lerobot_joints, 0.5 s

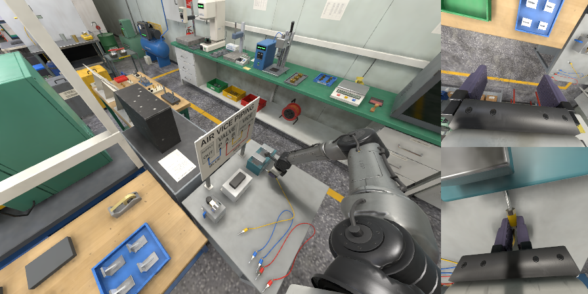R joints 29 80 -85 81 87 -24 3, 294 -619 902, 16 1 -99, 0 -100 -1, 12. L joints 100 68 -77 121 105 -107 56, 403 331 1397, 0 0 -100, 0 -100 0, 94. Torso joints 572. Base. Camera 213 -56 1717, 44 -47 -77, -73 -69 0
{"right_j1.pos": 28.7, "right_j2.pos": 79.8, "right_j3.pos": -85.4, "right_j4.pos": 81.3, "right_j5.pos": 86.9, "right_j6.pos": -24.4, "right_j7.pos": 2.5, "right_grip.pos": 13, "left_j1.pos": 100.1, "left_j2.pos": 67.8, "left_j3.pos": -76.7, "left_j4.pos": 121.0, "left_j5.pos": 105.4, "left_j6.pos": -107.2, "left_j7.pos": 55.9, "left_grip.pos": 100, "t1.pos": 571.5, "forward.pos": 0.0, "left.pos": 0.0, "turn_left.pos": 0.0}

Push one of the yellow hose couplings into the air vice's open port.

{"right_j1.pos": 31.3, "right_j2.pos": 77.3, "right_j3.pos": -84.0, "right_j4.pos": 77.9, "right_j5.pos": 88.3, "right_j6.pos": -28.2, "right_j7.pos": 0.4, "right_grip.pos": 0, "left_j1.pos": 100.1, "left_j2.pos": 67.7, "left_j3.pos": -76.7, "left_j4.pos": 120.8, "left_j5.pos": 105.3, "left_j6.pos": -107.2, "left_j7.pos": 55.8, "left_grip.pos": 100, "t1.pos": 571.8, "forward.pos": 0.0, "left.pos": 0.0, "turn_left.pos": 0.0}
